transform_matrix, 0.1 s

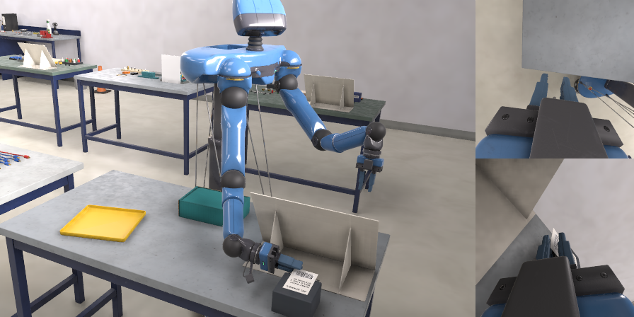R 624 -598 85, 97 21 -8, 16 -40 90, 16. L 636 -84 191, 3 -21 -98, -99 -14 0, 27. Base. Camera 1165 -1734 894, -54 77 -34, 81 58 4
right matrix: -0.158 0.158 0.975 0.624 0.892 -0.402 0.209 -0.598 0.425 0.902 -0.078 0.085; gripper: 0.016
left matrix: 0.136 -0.990 0.029 0.636 -0.969 -0.139 -0.205 -0.084 0.207 0.000 -0.978 0.191; gripper: 0.027
base: 0.000 0.000 0.000

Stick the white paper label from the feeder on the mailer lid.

right matrix: -0.156 0.158 0.975 0.623 0.892 -0.401 0.208 -0.597 0.424 0.902 -0.078 0.085; gripper: 0.000
left matrix: 0.136 -0.990 0.028 0.636 -0.969 -0.139 -0.205 -0.084 0.207 0.001 -0.978 0.191
